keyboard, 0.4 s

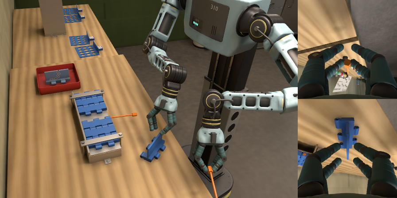R 75 740 804, -22 89 -41, 88 0 -48, 26, tips 19 -21 131, 19 21 131, -19 21 131, -19 -21 131. L 228 720 608, 1 87 -50, 100 0 0, 14, tips 19 15 131, 19 -15 131, -19 -13 129, -19 13 129. Base. Camera 836, 3 60 80, 100 -5 0

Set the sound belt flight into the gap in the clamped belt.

R> a3 f15 s8 x7 thumb 0 1 0 index 0 -2 0 middle 0 -2 0 ring 0 2 0
